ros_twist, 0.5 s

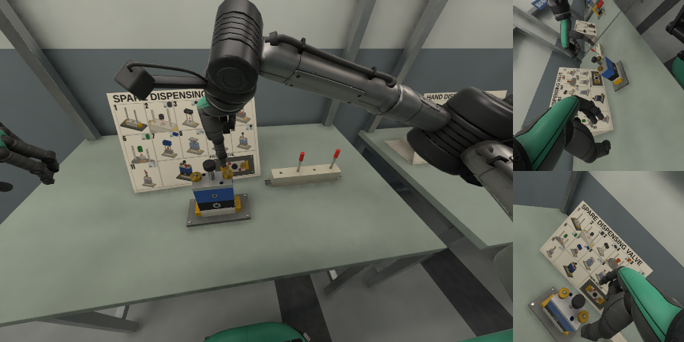R 468 27 231, 4 2 -100, 95 30 4, 56, tips 16 -2 124, 15 95 126, 6 44 74, -10 40 66, -21 39 60. L 411 351 227, 26 11 -96, -36 93 1, 39, tips 16 -20 124, 24 -74 126, 6 -74 125, -10 -40 66, -22 -39 59. Base. Head -8 35. Camera 154 -12 454, 71 -12 -69, -14 -99 2

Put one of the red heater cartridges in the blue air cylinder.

right_twist: {linear: {x: 0.064, y: -0.189, z: -0.011}, angular: {x: 0.22, y: -0.32, z: -0.48}}
right_gripper: {position: 0.030}
right_thumb: {thumb_x: 0.000, thumb_y: 0.024, thumb_z: 0.000}
right_index: {index_x: 0.000, index_y: -0.032, index_z: 0.000}
right_middle: {middle_x: 0.000, middle_y: 0.000, middle_z: 0.000}
right_ring: {ring_x: 0.000, ring_y: 0.000, ring_z: 0.000}
right_little: {little_x: 0.000, little_y: 0.000, little_z: 0.000}
left_twist: {linear: {x: 0.000, y: 0.000, z: 0.000}, angular: {x: 0.00, y: 0.00, z: 0.00}}
left_gripper: {position: 0.039}
left_thumb: {thumb_x: 0.000, thumb_y: 0.000, thumb_z: 0.000}
left_index: {index_x: 0.000, index_y: 0.000, index_z: 0.000}
left_middle: {middle_x: 0.000, middle_y: 0.000, middle_z: 0.000}
left_ring: {ring_x: 0.000, ring_y: 0.000, ring_z: 0.000}
left_little: {little_x: 0.000, little_y: 0.000, little_z: 0.000}
cmd_vel: {linear: {x: 0.000, y: 0.000}, angular: {z: 0.000}}
head: {pan: 0.00, tilt: 0.00}
